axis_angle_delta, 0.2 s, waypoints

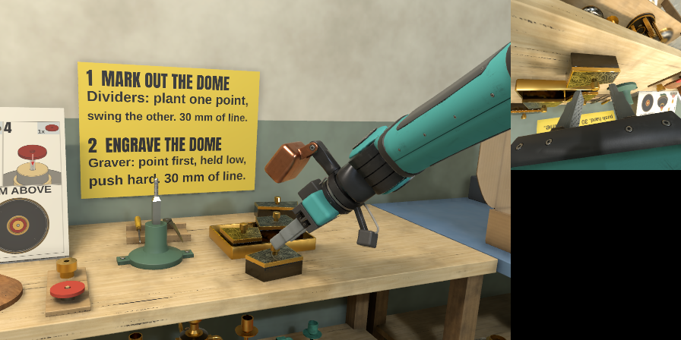R 464 -2 71, 62 35 -71, -49 87 0, 44. Camera -186 429 338, 86 -48 -19, -48 -88 5

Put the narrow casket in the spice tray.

position: 1.2 0.6 -1.5; rotation: -0.74 0.67 -0.01 0.6; gripper: 3.2
